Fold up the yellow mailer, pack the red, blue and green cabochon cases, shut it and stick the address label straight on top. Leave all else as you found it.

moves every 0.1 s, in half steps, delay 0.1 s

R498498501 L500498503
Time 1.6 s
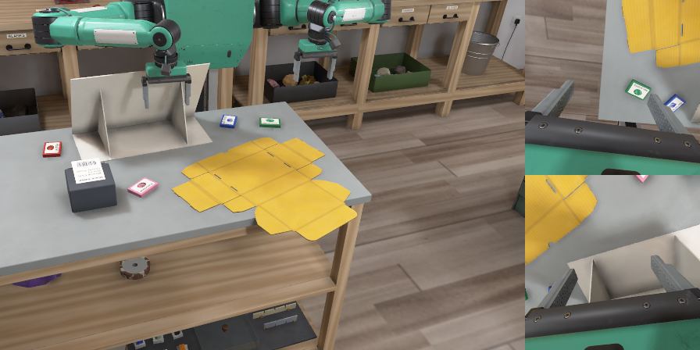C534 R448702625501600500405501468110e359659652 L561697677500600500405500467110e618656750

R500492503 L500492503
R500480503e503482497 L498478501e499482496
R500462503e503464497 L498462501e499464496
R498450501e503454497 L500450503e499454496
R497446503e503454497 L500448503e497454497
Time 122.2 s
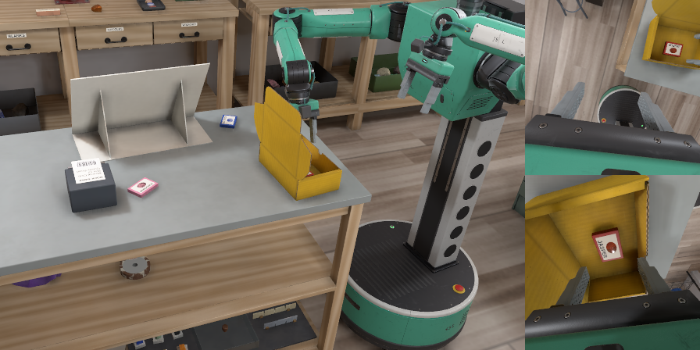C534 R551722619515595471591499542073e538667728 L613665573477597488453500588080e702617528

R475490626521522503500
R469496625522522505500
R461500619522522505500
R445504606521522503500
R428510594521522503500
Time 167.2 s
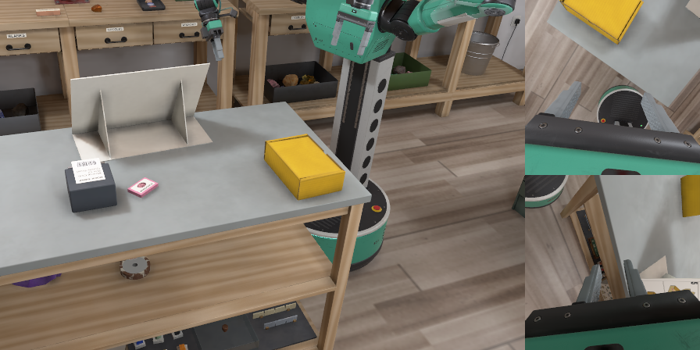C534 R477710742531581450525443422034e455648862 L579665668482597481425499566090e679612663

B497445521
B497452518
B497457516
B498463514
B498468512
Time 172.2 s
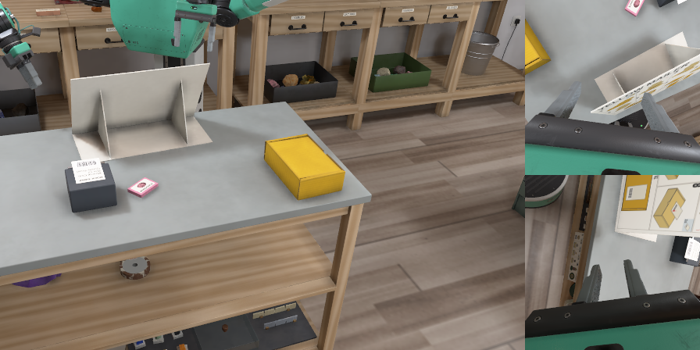C534 R339710659551581472560443444034e264648753 L465665645494597475402499521090e557612688

R524510425492500484500
R530514399486500477500
R536516387484502474500
R537516385483502473500
R541514390483502473500
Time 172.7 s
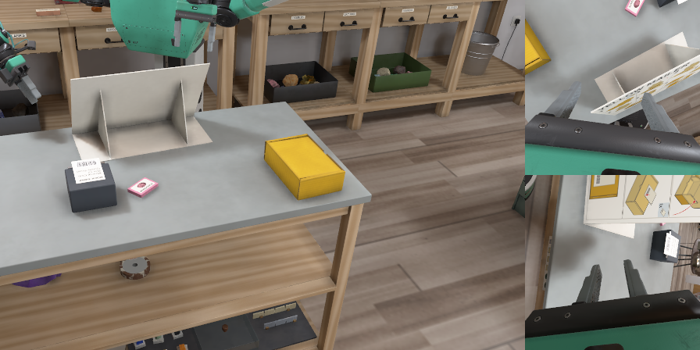C534 R346713638563569465550429450034e268651736 L465665644494597475402499521090e557612688

R546514396484502474500
R555514410485502476500
R561516423486502477500
R568516432488502479500
R575516443487500482500e545562442
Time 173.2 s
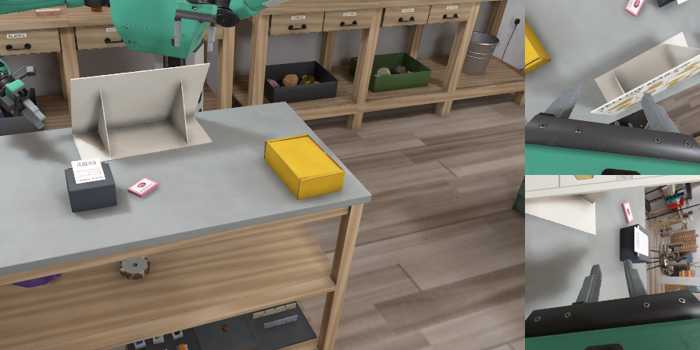C534 R359717611576548457532414460034e276668716 L465665645494597475402499521090e557612688

R581518450489500483500
R583518456490502485500
R583518459490502485500
R580516462490502485500
R559512471493500488500
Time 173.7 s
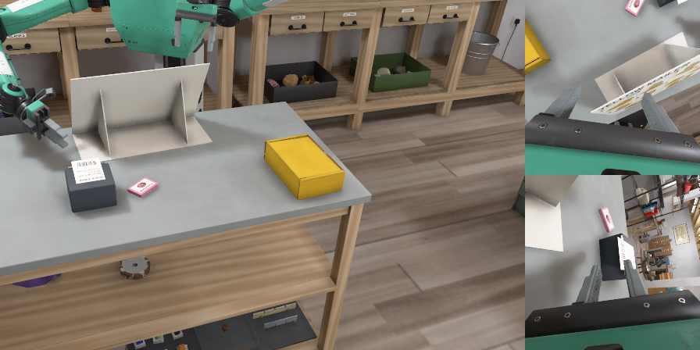C534 R382723596583530453517406469034e292688700 L465665645494597475402499521090e557612688

R540506482496500493500
R519502492
hold
hold
hold
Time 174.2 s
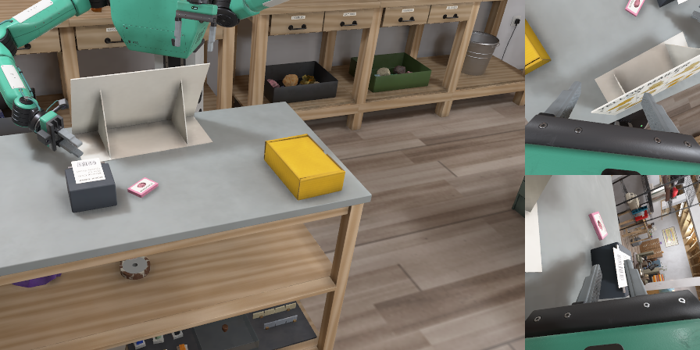C534 R389724592584525452512405471034e297692697 L465665645494597475402499521090e557612688

hold
hold
hold
R498496504499500498500
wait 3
R509500489
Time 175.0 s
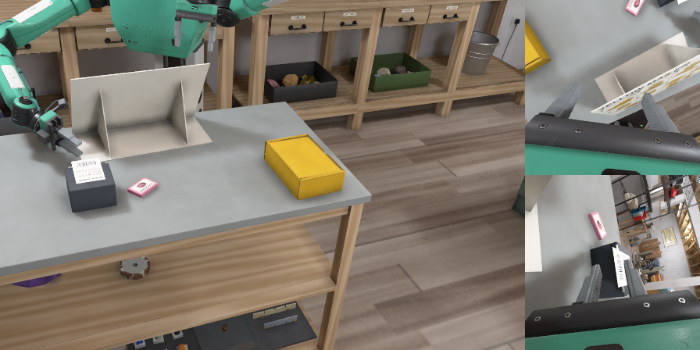C534 R389724592584525452512405472034e296692697 L465665645494597475402499521090e557612688

R519502476
R526502465
R525502461
R522500461
R516500466
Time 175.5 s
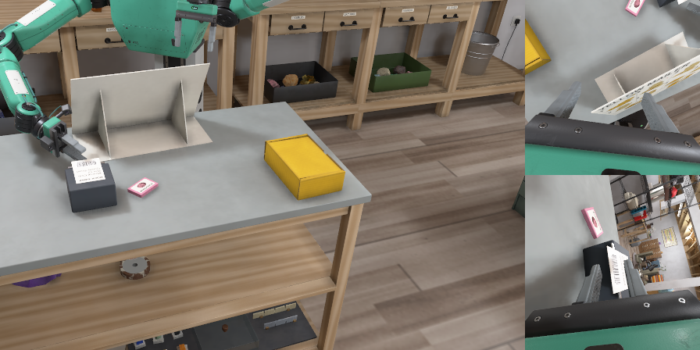C534 R395725583584525452512405471034e305694690 L466665645494597475402499521090e557612688

R509498482
R502498496
hold
hold
R500498503498500501466
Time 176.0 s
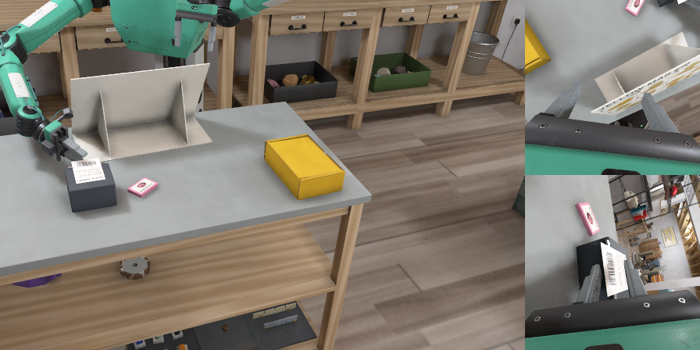C534 R396725580584525452512405472034e308694688 L465665645494597475402499521090e557612688

hold
hold
hold
hold
hold
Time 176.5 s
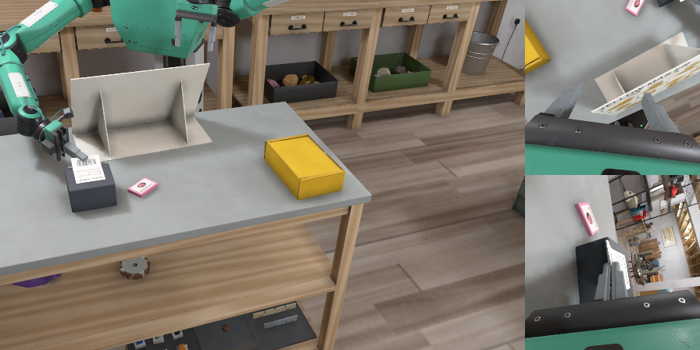C534 R396725580584524452512405472000e308694688 L466665645494597475402499521090e557612688

R491482518
R481462534
R463442546501502502500
R453440550500504500500
R433450551500506500500
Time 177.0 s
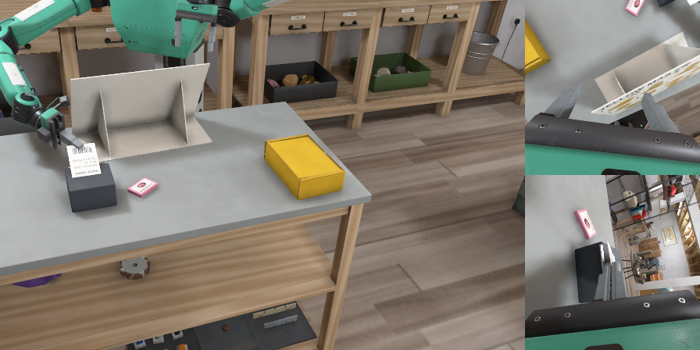C534 R390715588583525450512405472000e297686695 L465665645494597475402499521090e557612688

R417468554500508500500
R410480557500510500500
R409488566500510500500
R415490576500512500500
R427492584500512500500
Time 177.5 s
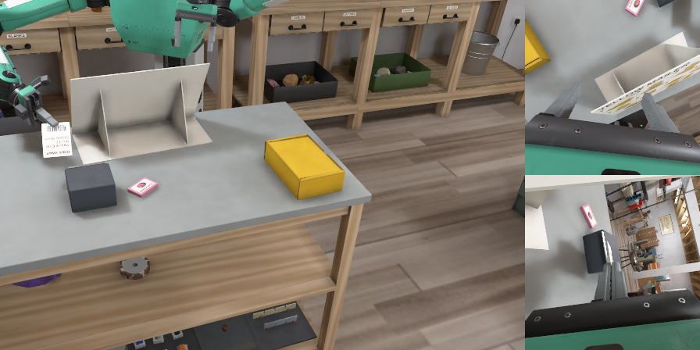C534 R369711603578525443510405471000e282681710 L465665645494597475402499521090e557612688

R439494593500512500500
R446496597499512498500
R450496599499512498500
R454498598500512500500
R466498575500508500500
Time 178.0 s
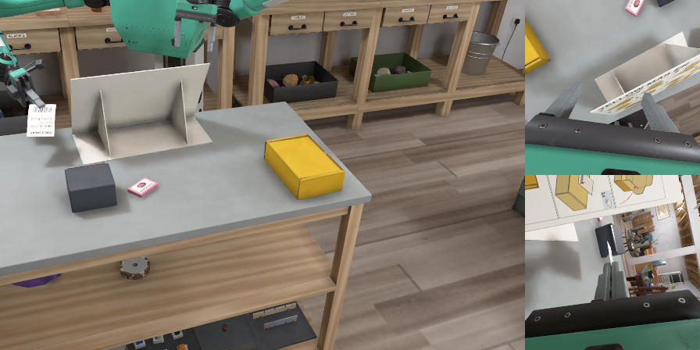C534 R353710628571525434506405470000e268677739 L465665645494597475402499521090e557612688

R480498551500504500500
R491498523502502499500
R498498507
R501498502500500500500
hold
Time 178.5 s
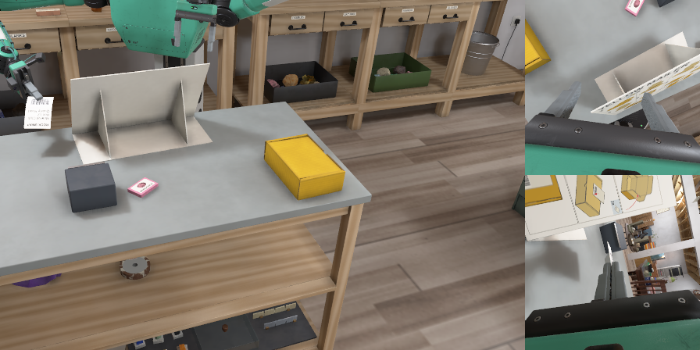C534 R349710637569525432504405469000e265675752 L465665645494597475402499521090e557612688

hold
hold
hold
R503500500
hold
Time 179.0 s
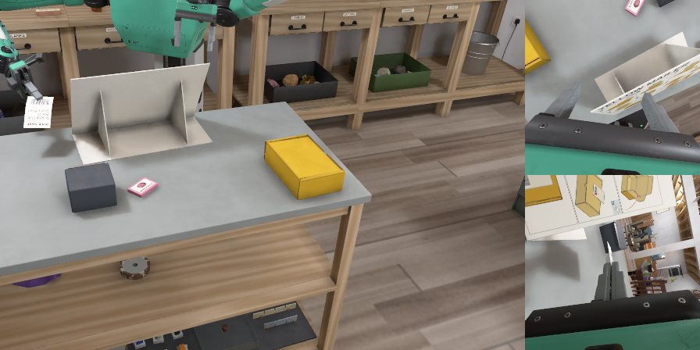C534 R349709637568525432504405469000e265674752 L465665645494597475402499521090e557612688

hold
hold
B498502497
B491507488
B481514476
B471521464
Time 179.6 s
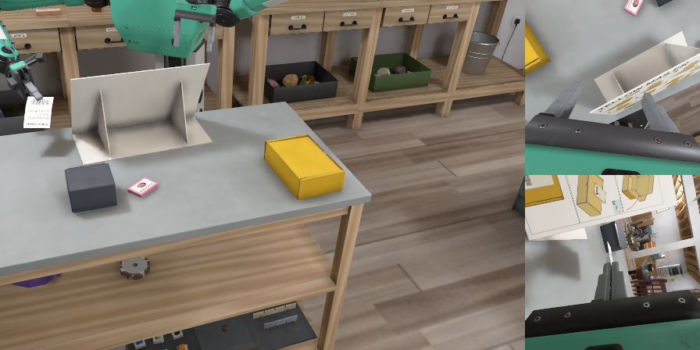C534 R348710640567525430503405469000e268675761 L464665645494597475403500523090e558612686

B463528453
B457533445
B452538437
B450540434
B450541434
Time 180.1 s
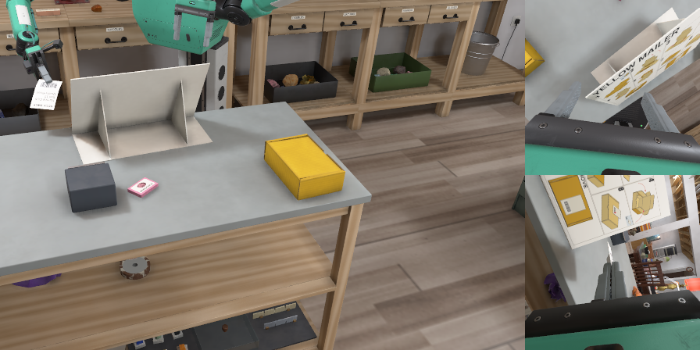C534 R346710671554525420498405469000e286674801 L462665657489597476408499540090e561612681

B451539435
B454536440
B460531448
B466526456
B475519467
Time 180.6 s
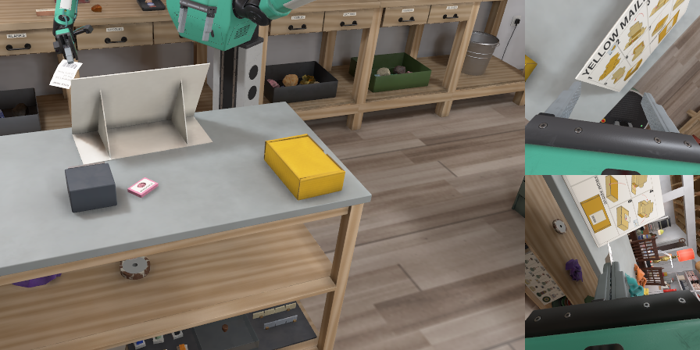C534 R353709714533525409491405471000e329675856 L462665672484597480420499561090e563612670

B485511481
B493505492
B494504496
B488508495
B479515491
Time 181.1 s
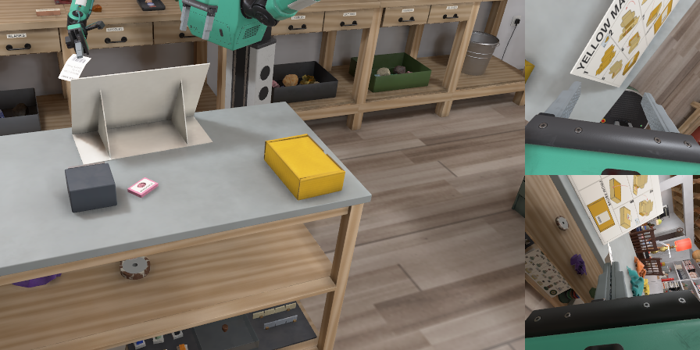C534 R356710722528525407489405471000e337675864 L462665674483597481424499565090e563612669

B471521487
B463526484
B458529482
B453533479
B449537476
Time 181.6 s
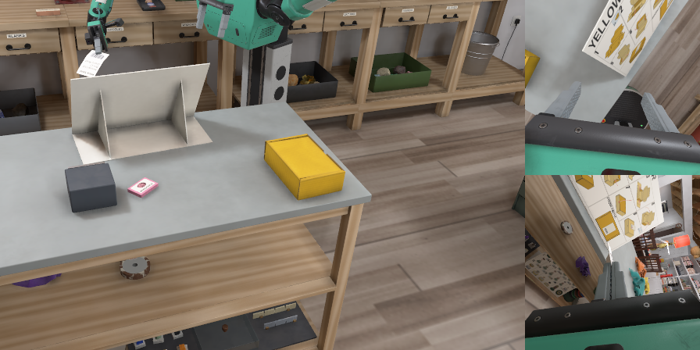C534 R374710736523525406488405472000e367675880 L478665682482597482428499569090e580612671

B446539475
B443541474
B443541474
B444540474
B445539475
